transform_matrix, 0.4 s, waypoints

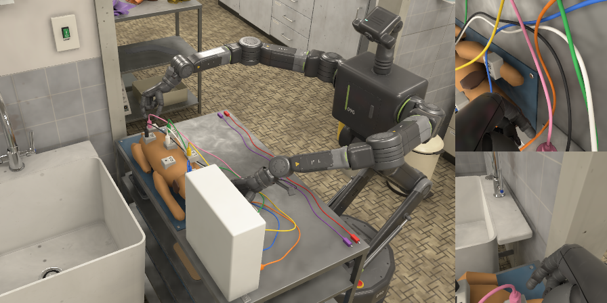R 686 -502 124, 34 40 -85, 71 -70 -4, 14, tips 16 27 124, 15 68 126, 7 43 69, -10 41 62, -21 40 56. L 708 45 70, 85 20 -49, 2 91 42, 15, tips 15 -26 124, 15 -68 125, 6 -43 74, -10 -41 64, -22 -39 60. Base. Camera 1389 915 1141, -48 -64 -60, -81 58 4
right matrix: 0.613 0.711 0.344 0.686 0.588 -0.702 0.402 -0.502 0.528 -0.044 -0.848 0.124; gripper: 0.014; thumb: 0.016 0.027 0.124; index: 0.015 0.068 0.126; middle: 0.007 0.043 0.069; ring: -0.010 0.041 0.062; little: -0.021 0.040 0.056
left matrix: -0.527 0.023 0.850 0.708 0.369 0.907 0.204 0.045 -0.766 0.421 -0.486 0.070; gripper: 0.015; thumb: 0.015 -0.026 0.124; index: 0.015 -0.068 0.125; middle: 0.006 -0.043 0.074; ring: -0.010 -0.041 0.064; little: -0.022 -0.039 0.060
base: 0.000 0.000 0.000

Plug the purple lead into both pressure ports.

right matrix: 0.615 0.762 0.203 0.633 0.733 -0.647 0.210 -0.513 0.291 0.020 -0.956 0.163; gripper: 0.013; thumb: 0.015 0.028 0.124; index: 0.015 0.066 0.126; middle: 0.006 0.043 0.074; ring: -0.010 0.040 0.066; little: -0.021 0.039 0.059
left matrix: -0.556 -0.225 0.800 0.645 0.184 0.905 0.382 0.041 -0.810 0.360 -0.462 0.118; gripper: 0.014; thumb: 0.015 -0.027 0.124; middle: 0.006 -0.044 0.074; ring: -0.010 -0.040 0.066; little: -0.021 -0.039 0.060
